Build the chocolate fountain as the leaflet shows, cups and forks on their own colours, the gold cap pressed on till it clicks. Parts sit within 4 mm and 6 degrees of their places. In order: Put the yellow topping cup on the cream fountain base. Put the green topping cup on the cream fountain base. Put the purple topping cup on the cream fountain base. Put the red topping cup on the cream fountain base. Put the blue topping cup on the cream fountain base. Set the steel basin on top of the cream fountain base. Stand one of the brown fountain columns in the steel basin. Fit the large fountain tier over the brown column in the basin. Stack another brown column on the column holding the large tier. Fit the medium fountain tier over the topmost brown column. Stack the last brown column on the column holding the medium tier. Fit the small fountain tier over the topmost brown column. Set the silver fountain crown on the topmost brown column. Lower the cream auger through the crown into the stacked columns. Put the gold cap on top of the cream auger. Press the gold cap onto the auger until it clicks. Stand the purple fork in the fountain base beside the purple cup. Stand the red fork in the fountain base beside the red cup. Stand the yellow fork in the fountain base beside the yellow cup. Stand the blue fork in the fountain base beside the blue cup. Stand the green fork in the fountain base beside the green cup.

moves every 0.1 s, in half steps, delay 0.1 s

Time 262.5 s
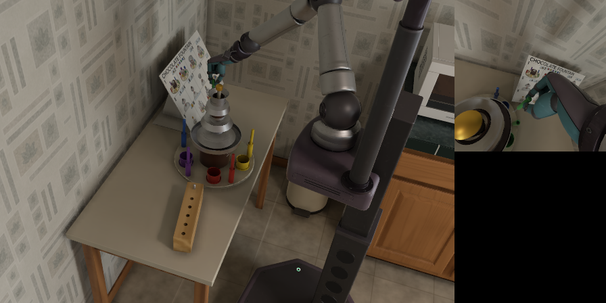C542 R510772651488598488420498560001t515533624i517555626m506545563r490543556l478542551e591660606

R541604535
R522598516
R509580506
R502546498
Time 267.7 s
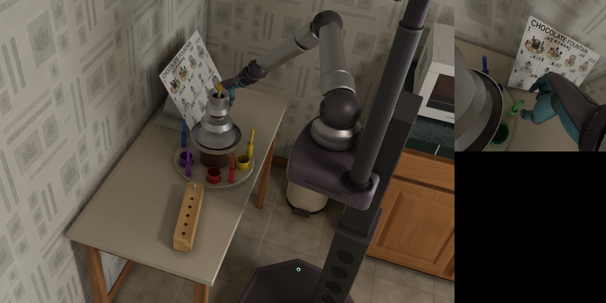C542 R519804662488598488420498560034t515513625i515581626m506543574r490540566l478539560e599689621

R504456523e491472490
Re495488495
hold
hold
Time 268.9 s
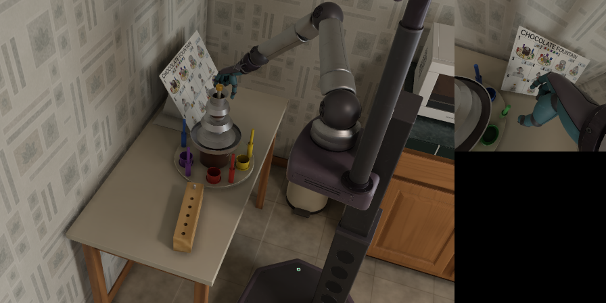C542 R520795667488598488420498560047t515504624i515589626m506543574r490540566l478539560e598682619

done
